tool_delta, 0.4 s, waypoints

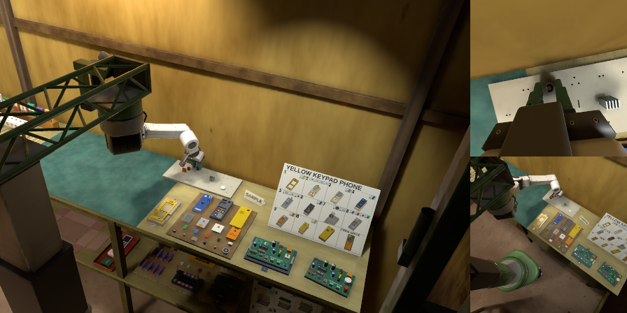R -124 1196 1624, 15 93 34, 91 0 -41, 28. Base. Camera 2084, 4 57 82, 100 -7 0

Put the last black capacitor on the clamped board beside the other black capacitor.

R500500500501500499484 B500500500
